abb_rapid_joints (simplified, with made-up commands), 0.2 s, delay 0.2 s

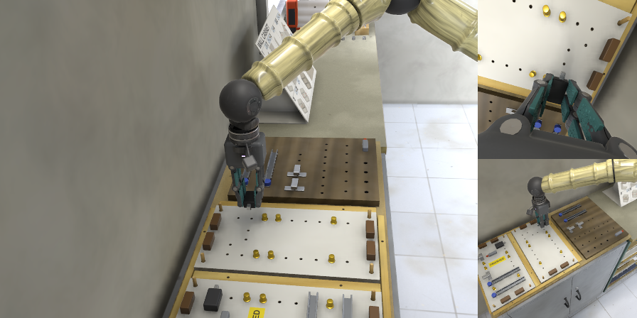R joints 126 23 49 83 -53 -73 -40, 844 -115 102, -1 0 -100, 99 -13 -1, 26. Torso joints 546. Base. Camera 770 837 777, 8 -85 -52, -100 -4 -9
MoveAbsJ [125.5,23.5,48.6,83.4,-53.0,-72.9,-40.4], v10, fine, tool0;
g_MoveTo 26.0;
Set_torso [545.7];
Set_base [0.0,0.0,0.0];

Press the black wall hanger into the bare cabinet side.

MoveAbsJ [121.3,15.3,50.7,74.2,-50.9,-73.7,-39.7], v300, fine, tool0;
g_MoveTo 0.1;
Set_base [0.1,0.0,0.0];
